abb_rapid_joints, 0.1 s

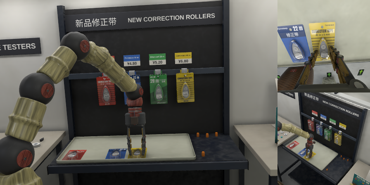R joints 28 30 13 86 -7 59 152, 551 -312 31, -18 -2 -98, 5 -100 1, 46. Torso joints 40. Base. Camera -862 -551 566, 97 15 -18, 14 -99 -5
MoveAbsJ [28.4,30.4,13.1,85.9,-6.7,59.0,152.5], vmax, fine, tool0;
g_MoveTo 45.7;
Set_torso [39.7];
Set_base [0.0,0.0,0.0];

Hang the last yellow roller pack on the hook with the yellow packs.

MoveAbsJ [29.8,29.3,12.2,85.5,-3.4,61.0,148.4], vmax, fine, tool0;
g_MoveTo 43.0;
Set_base [-0.1,0.2,0.0];
